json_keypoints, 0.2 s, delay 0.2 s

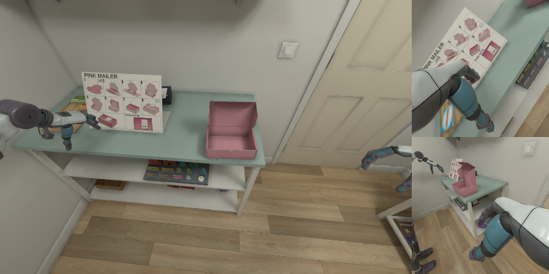R 563 -602 928, -35 45 -82, 78 62 0, 91, tips 21 2 154, 30 114 155, 5 114 155. L 645 607 924, 8 19 -98, -93 36 -1, 119, tips 21 14 152, 30 -129 154, 6 -130 155. Base. Head 6 47. Camera 172 8 1483, 68 7 -73, 10 -99 0
{"right": {"points": [605.1, -656.0, 1026.5, 519.0, -636.3, 928.0, 606.4, -567.1, 928.4], "thumb": [20.9, 2.0, 153.6], "index": [29.6, 113.9, 154.7], "middle": [5.4, 113.8, 154.8]}, "left": {"points": [634.9, 583.4, 1040.9, 580.1, 631.8, 923.1, 709.6, 581.4, 924.1], "thumb": [21.2, 13.6, 151.5], "index": [30.2, -129.4, 153.7], "middle": [5.8, -130.3, 154.8]}, "base": [0.0, 0.0, 0.000], "head": [0.101, 0.818]}

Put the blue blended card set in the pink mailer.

{"right": {"points": [605.2, -655.7, 1026.5, 519.1, -636.0, 928.0, 606.4, -566.9, 928.4], "thumb": [20.9, 2.1, 153.6], "index": [29.5, 113.4, 154.7], "middle": [5.4, 114.0, 154.8]}, "left": {"points": [634.9, 583.7, 1040.6, 580.3, 632.1, 922.8, 709.5, 581.7, 923.8], "thumb": [21.3, 13.2, 152.0], "index": [30.2, -129.5, 153.7], "middle": [5.8, -130.5, 154.8]}, "base": [11.6, 20.5, 0.002]}
